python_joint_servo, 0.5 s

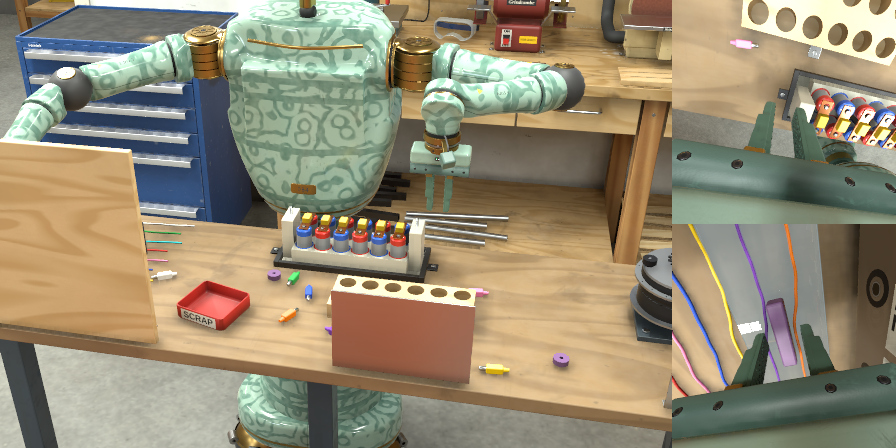R joints 90 54 -105 55 -106 84 -115, 538 -508 30, 0 0 -100, 100 1 0, 38. L joints 95 78 -83 132 132 -115 -88, 348 326 175, 0 0 -100, 0 -100 0, 21. Torso joints 341. Base. Camera 1770 442 917, -85 -19 -49, -21 98 -1
right.servo_j([1.567, 0.951, -1.828, 0.965, -1.842, 1.470, -2.006])
right.gripper.move(0.038)
left.servo_j([1.661, 1.362, -1.453, 2.303, 2.298, -2.014, -1.532])
left.gripper.move(0.021)
torso.move(0.341)
base.move(0.000, 0.000, 0.000)

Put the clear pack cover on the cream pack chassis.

right.servo_j([1.545, 0.941, -1.826, 0.954, -1.841, 1.447, -1.995])
right.gripper.move(0.000)
